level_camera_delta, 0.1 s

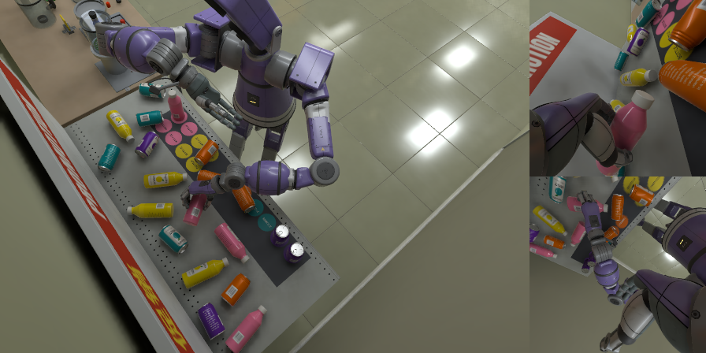R -48 724 506, 75 0 -66, 24 93 27, 77, tips 15 1 125, 21 93 126, 4 93 126, -13 93 121. L -174 1122 404, -25 85 -46, 94 11 -31, 47, tips 17 -14 125, 20 -76 125, 4 -76 126, -12 -70 121. Base. Camera 1214, 6 90 42, 100 -7 0

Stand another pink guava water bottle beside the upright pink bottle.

R500500500500500500501t500500500i500500500m500500500r500500501 L499491504502501500485t499471493i500517497m501511497r500502500 B500500500
